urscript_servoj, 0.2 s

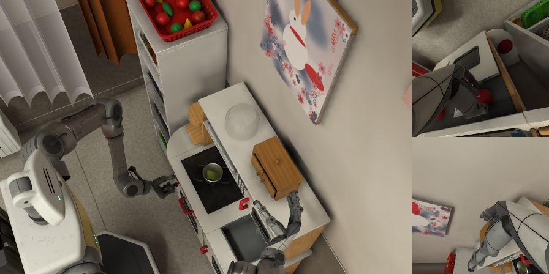R joints 38 27 20 121 71 -80 102, 650 -235 1211, 14 98 13, 93 -9 -36, 104, tips 9 -10 133, 25 112 135, 7 113 135, -11 113 131. L joints 43 40 -125 90 -38 -66 -20, 495 215 566, 100 -1 -1, 1 24 97, 19, tips 15 -27 134, 17 -75 136, 7 -48 68, -11 -46 60. Torso joints 665. Camera 283 -576 2450, 20 43 -88, 90 -43 -1
servoj([0.6584, 0.4773, 0.3418, 2.1097, 1.2395, -1.4050, 1.7781]) # right
rq_move(0) # right
set_thumb([0.009, -0.010, 0.133]) # right
set_index([0.025, 0.112, 0.135]) # right
set_middle([0.007, 0.113, 0.135]) # right
set_ring([-0.011, 0.113, 0.131]) # right
servoj([0.7551, 0.7039, -2.1807, 1.5684, -0.6606, -1.1508, -0.3550]) # left
rq_move(209) # left
set_thumb([0.015, -0.027, 0.134]) # left
set_index([0.017, -0.075, 0.136]) # left
set_middle([0.007, -0.048, 0.068]) # left
set_ring([-0.011, -0.046, 0.060]) # left
set_torso([0.665])

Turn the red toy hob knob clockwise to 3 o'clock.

servoj([0.6582, 0.4771, 0.3415, 2.1108, 1.2391, -1.4051, 1.7786]) # right
servoj([0.7525, 0.7053, -2.1793, 1.5688, -0.6608, -1.1572, -0.3521]) # left
rq_move(246) # left
set_thumb([0.015, -0.044, 0.129]) # left
set_index([0.019, -0.054, 0.129]) # left
